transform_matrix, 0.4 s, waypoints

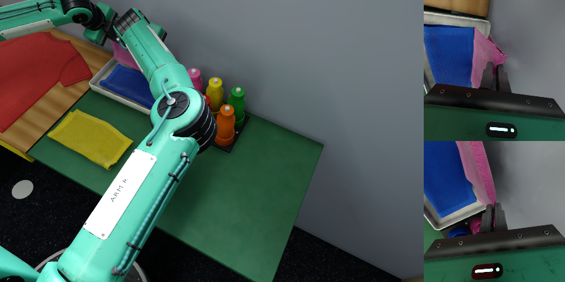R 800 36 160, 50 1 -87, 87 -1 50, 5. L 796 210 164, 50 0 -87, 87 -1 50, 8. Base. Camera 223 -423 841, 47 21 -86, 47 -88 4
right matrix: 0.002 0.868 0.496 0.800 1.000 -0.008 0.011 0.036 0.013 0.496 -0.868 0.160; gripper: 0.005
left matrix: 0.005 0.868 0.496 0.796 1.000 -0.007 0.002 0.210 0.005 0.496 -0.868 0.164; gripper: 0.008
base: 0.000 0.000 0.000

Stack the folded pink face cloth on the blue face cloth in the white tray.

right matrix: 0.002 0.867 0.499 0.805 1.000 -0.008 0.010 0.036 0.013 0.499 -0.867 0.132; gripper: 0.000
left matrix: 0.005 0.868 0.496 0.804 1.000 -0.007 0.002 0.210 0.006 0.496 -0.868 0.136; gripper: 0.005
